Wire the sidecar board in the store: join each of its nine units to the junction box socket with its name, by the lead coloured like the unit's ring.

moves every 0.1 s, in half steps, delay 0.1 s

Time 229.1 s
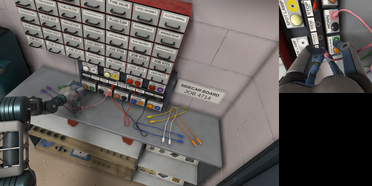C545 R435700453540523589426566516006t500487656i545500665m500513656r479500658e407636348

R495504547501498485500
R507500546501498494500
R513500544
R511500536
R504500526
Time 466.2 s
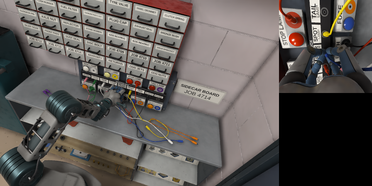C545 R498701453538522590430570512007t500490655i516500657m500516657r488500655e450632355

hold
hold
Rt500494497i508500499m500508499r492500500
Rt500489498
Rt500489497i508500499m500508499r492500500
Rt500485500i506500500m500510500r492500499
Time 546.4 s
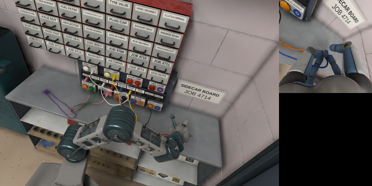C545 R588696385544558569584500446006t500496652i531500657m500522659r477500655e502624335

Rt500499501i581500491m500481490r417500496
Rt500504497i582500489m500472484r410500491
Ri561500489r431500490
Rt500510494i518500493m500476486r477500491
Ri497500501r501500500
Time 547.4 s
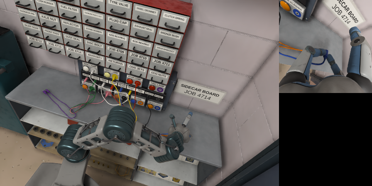C545 R588697385544557569584501446007t500490655i600500654m500516657r400500655e503624334

R481530441518498487500
R482550443521500486500t500513492m500476485r501500501
R490570461523500486500t500516490m500472481
R496586483521500486500t500519488m500467478e548592451
R499592494519500487500t500522485m500464473
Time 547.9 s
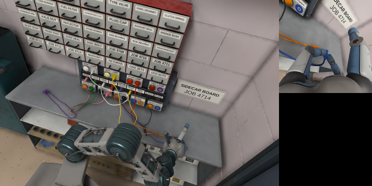C545 R585707373549540577584500446007t500490655i598500655m500516657r402500656e509634322

R497584505516500490500t500524483i499500500m500461469
R502570510513500493500t500526480m500457464
R505552519507500496500t500524483m500460468r501500500
R507536529t500519488i497500502m500467476r503500501
R508526531t500513492i495500503m500474483r505500502
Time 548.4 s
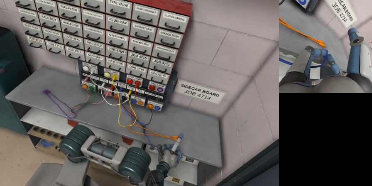C545 R585728375552525582584500446006t500491654i597500656m500516657r403500656e521659317

R506522523500500500500t500510495i497500502m500478488r503500501
R504520516i499500500r501500500
R501518506i502500499r498500499
R500512502
Rt500512493i503500499m500479487r497500499
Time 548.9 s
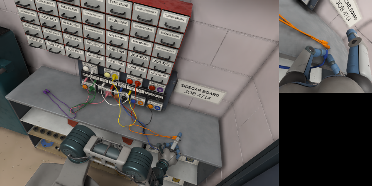C545 R586733380552525582584500446007t500489655i594500657m500516657r406500657e523663319

Rt500515491m500474484
Rt500518489i502500499m500470480
Rt500522485m500465474
Rt500521486
R500506498t500517490m500470480
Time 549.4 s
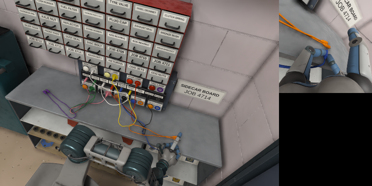C545 R587733380552525582584500446007t500490655i597500656m500516657r403500656e524663319

Rt500512493i499500500m500477486
R500508498t500509496m500482490
R500510500t500507497m500486493
Rt500505498m500489494
Rt500504498i501500500m500492496
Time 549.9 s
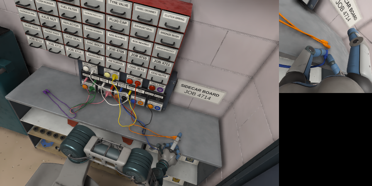C545 R587733380552524582584500446008t500489656i596500656m500516657r403500656e524664318

Rt500503498m500493496
Rt500503499i503500499m500494497r498500499
Rt500502499i504500498m500495497r496500498
Ri506500497m500495498r494500497
Rt500506497i508500496m500491495r492500496
Rt500515491i508500496m500476486r492500496
Rt500525483i504500498m500462472r496500498
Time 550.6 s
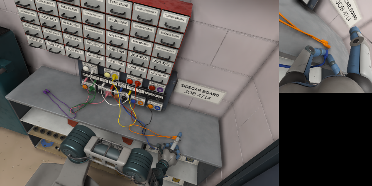C545 R587733380552524582584500446009t500488656i602500653m500517657r398500653e524664318

Rt500528479i498500501m500458465r502500501
Rm500458465
Rt500527480i496500502r505500502
Ri496500502r505500503
Rt500525483i493500503r504500502
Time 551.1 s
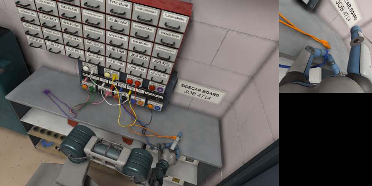C545 R587733380552524582584500446006t500490655i603500653m500516657r398500653e524664319

Ri496500501
Ri480500508
Ri480500507
Ri480500507
Ri479500505
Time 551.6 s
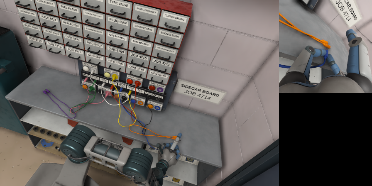C545 R587733380552524582584500446006t500490655i588500660m500515657r401500655e524664319

Ri479500504
Ri479500503
Ri479500501
Ri479500500
hold
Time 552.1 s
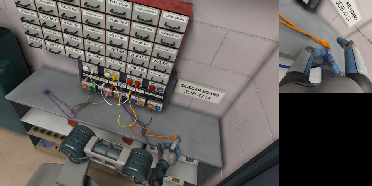C545 R587733380552524582584500446006t500490655i558500666m500515657r401500655e524664319

hold
R499496494
R498482490
R495462487499502502500
R494448483495502503500
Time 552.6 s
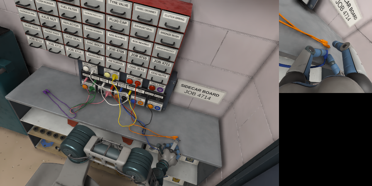C545 R586732379552525582584500446006t500490655i543500665m500515657r401500655e523662318

R494430477489502507500e456416507
R494412475486502510500
R495396489484504512500
R501394512482506513500
R494412549482504513500
